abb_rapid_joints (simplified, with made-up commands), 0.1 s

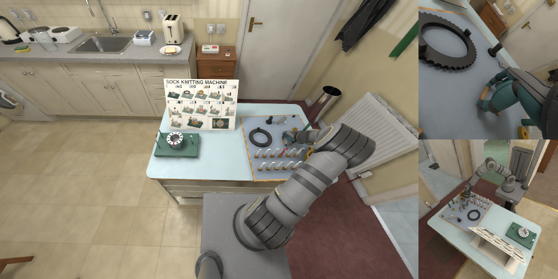R joints 48 45 8 94 56 24 -95, 494 -277 20, 0 -1 -100, 100 3 0, 20, tips 12 20 104, 13 68 105, 5 38 53. Torso joints 536. Base. Camera 13 160 698, 58 1 -81, 2 -100 0
MoveAbsJ [48.2,45.2,8.3,93.7,56.1,23.8,-94.5], v10, fine, tool0;
g_MoveTo 20.0;
Set_thumb [12.4,20.0,103.8];
Set_index [13.2,67.7,105.4];
Set_middle [5.3,37.6,53.1];
Set_torso [535.8];
Set_base [0.0,0.0,0.0];

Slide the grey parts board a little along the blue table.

MoveAbsJ [48.2,45.1,8.2,93.8,56.0,23.7,-94.5], v20, fine, tool0;
g_MoveTo 24.4;
Set_thumb [12.4,14.5,103.8];
Set_index [12.7,69.2,105.4];
Set_middle [5.3,37.6,53.0];
